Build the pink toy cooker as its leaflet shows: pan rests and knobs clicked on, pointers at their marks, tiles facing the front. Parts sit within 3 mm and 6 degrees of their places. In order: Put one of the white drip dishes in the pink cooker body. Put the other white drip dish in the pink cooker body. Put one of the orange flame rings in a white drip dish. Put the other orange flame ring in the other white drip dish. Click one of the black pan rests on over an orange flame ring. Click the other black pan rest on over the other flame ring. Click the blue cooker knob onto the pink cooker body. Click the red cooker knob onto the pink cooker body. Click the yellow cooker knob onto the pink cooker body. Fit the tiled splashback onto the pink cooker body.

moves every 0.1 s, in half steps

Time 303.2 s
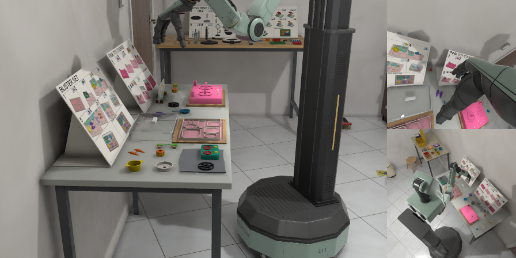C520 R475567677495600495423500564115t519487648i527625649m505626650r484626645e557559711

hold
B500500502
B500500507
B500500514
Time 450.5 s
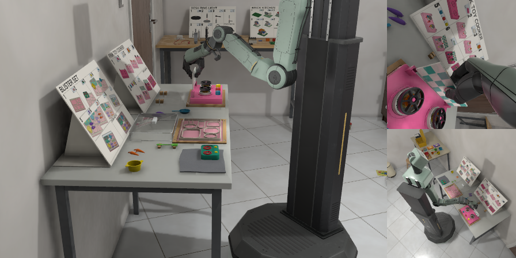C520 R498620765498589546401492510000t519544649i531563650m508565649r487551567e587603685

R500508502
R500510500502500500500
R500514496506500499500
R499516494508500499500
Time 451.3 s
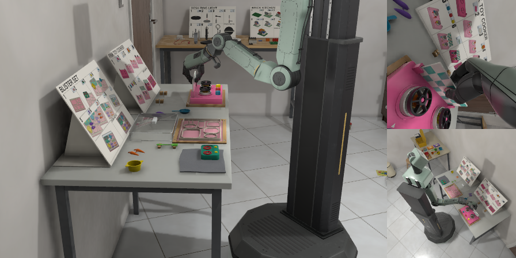C520 R498626764499586552401493510000t519544649i531563650m508565649r487551567e591603681

Rt503512497i498492497r500501500
hold
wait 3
Rt501506498i499496498m500497499
R500500500t500500499i500499500m500499500
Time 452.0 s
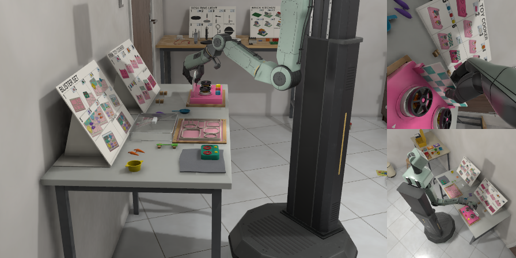C520 R498626764498586552401492510000t519544649i531563650m508565649r487552567e591603681

R500496500t500499500i500501500m500501500
R500494500
R500492500t500499500i500501500m500502500
R500490500i500502500
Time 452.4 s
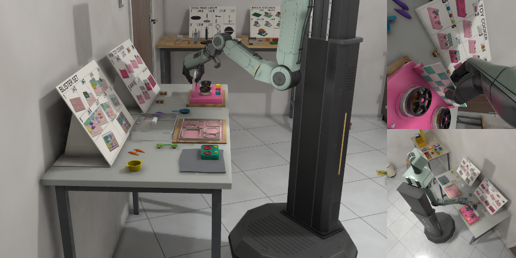C520 R498625764499586552401493510004t519542649i531564650m508566650r487552567e590603681

R500482500t500496500i500505500m500505500r500500501
R500474500t500493500i500512500m500508500r500498505
R500458500t500491500i500513500m500511500r500497508
R502444502t500490500i500513500m500512500r500497508
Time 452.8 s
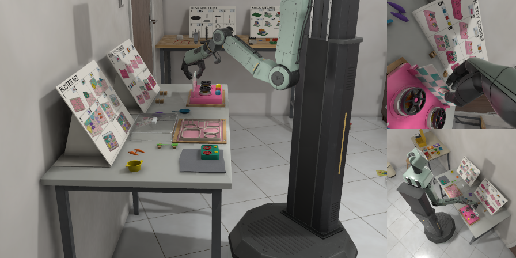C520 R498619764498586552401492509019t519536649i531574650m508574650r487550572e589603683

R513442509t500489500i500511500m500512500r500499507
R522444518t500490500i500510500m500510500
R526448524t500494500r500500503
R529448525m500503500
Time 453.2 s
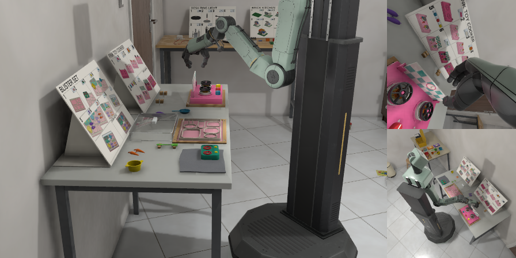C520 R502606767498586552401492509043t519524649i531587650m508587650r487549579e585603687

R528450523
R528454523
R524466520
R515476513
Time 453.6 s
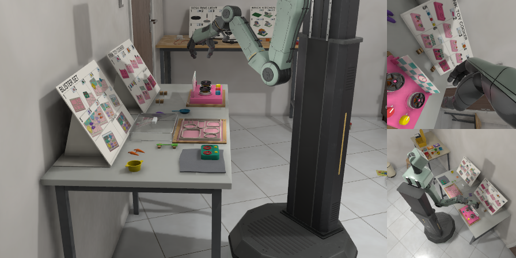C520 R508596772498586552401492509045t519524649i531588650m508588650r487548579e582602692

hold
R500498502
hold
hold
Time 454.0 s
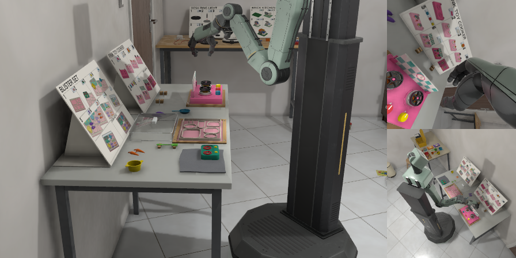C520 R509595773498586552401492509045t519524649i531588650m508588650r487548579e582601693

hold
hold
hold
hold
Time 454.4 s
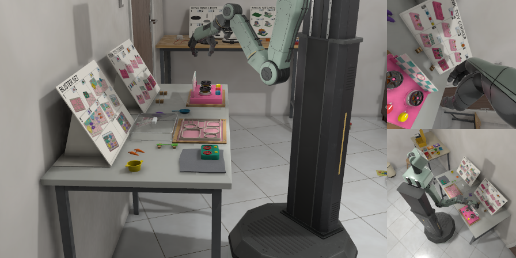C520 R509595773498586552401492510045t519524649i531588650m508588650r487548579e582601693

hold
hold
